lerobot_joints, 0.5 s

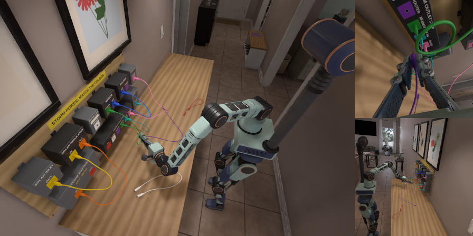R joints -45 69 1 78 87 -81 64, 648 236 151, 78 -61 -12, 1 -17 98, 10. Torso joints 443. Base. Camera 336 829 992, 13 -69 -71, -97 -25 7
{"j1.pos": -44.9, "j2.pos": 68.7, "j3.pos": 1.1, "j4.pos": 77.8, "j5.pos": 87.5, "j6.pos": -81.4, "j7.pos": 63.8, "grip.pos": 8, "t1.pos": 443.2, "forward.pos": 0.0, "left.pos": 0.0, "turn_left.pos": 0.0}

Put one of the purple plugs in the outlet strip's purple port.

{"j1.pos": -41.8, "j2.pos": 77.4, "j3.pos": 0.5, "j4.pos": 54.7, "j5.pos": 86.7, "j6.pos": -78.3, "j7.pos": 49.4, "grip.pos": 0, "t1.pos": 443.2, "forward.pos": 0.0, "left.pos": 0.0, "turn_left.pos": 0.0}
